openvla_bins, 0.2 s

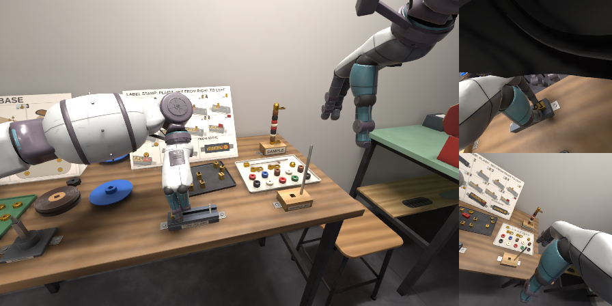R 231 -60 406, 0 88 48, 3 -48 88, 119, tips 21 -14 152, 30 130 154, 6 130 155. L -129 147 521, 0 89 46, -29 -44 85, 6, tips 21 -40 153, 24 -77 155, 9 -56 78. Camera 424, 0 -88 -48

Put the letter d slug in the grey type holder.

128 128 128 128 128 128 255 128 128 128 128 128 128 128 128 128 128 128 128 128 128 128 15 128 129 128 128 127 128 128 128 128
